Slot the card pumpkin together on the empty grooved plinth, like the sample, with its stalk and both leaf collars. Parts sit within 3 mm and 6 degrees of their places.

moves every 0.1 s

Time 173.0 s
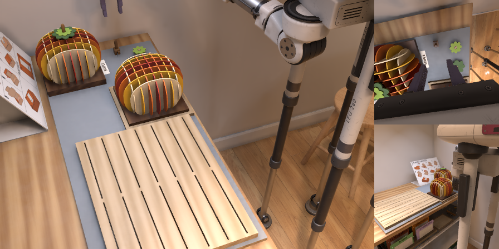C543 R436703605500600500591500540044e524658588

R498555506
R500554502
R501545500
R500533500
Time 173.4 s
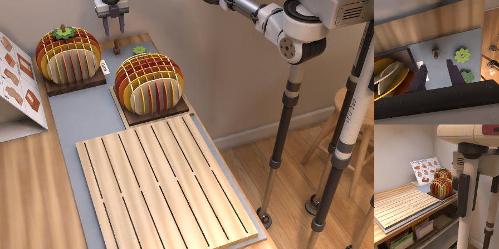C543 R435724607499600500593500537044e525669591

R500517500
R500506500
R500500500
hold
hold
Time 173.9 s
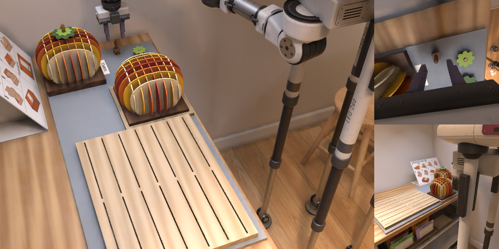C543 R435728607499600500593501537044e525671591

R499507501500499500500
R498515502
R499523502499499499500
R499524502
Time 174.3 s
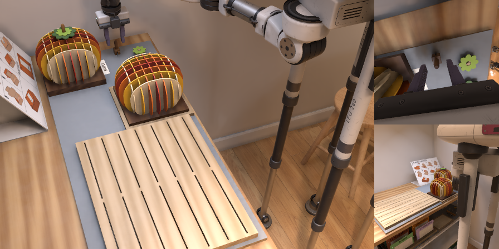C543 R435734608500600500592500538044e524673590

R500522500
R500518500
R500510500
R500504500
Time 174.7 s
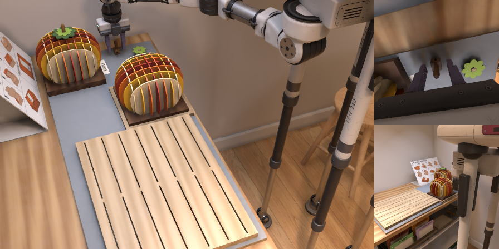C543 R435740608500600500592500538044e523677589

hold
R500500500500500501460
R500500500500500500460
R500500500500500500460
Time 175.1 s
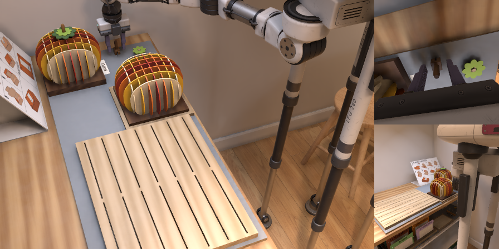C543 R435740608500600500592500538042e524677590

hold
R500500500500500500466
hold
hold
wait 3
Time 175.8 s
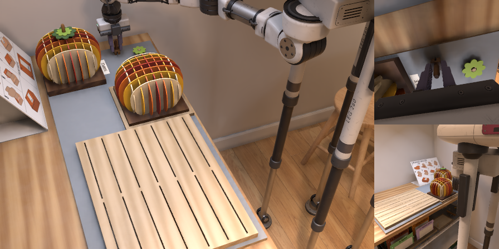C543 R435740608500600500592500539021e524677589

R500487500
R500473500
R500456501
R500448501
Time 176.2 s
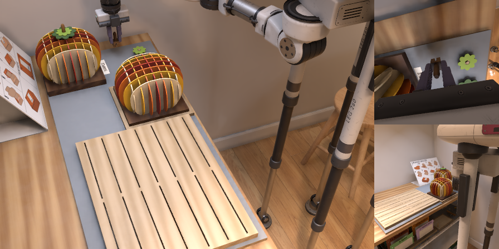C543 R435731608500600500592500539021e524672590

R500442500
R501442496
R506446488
R511451478
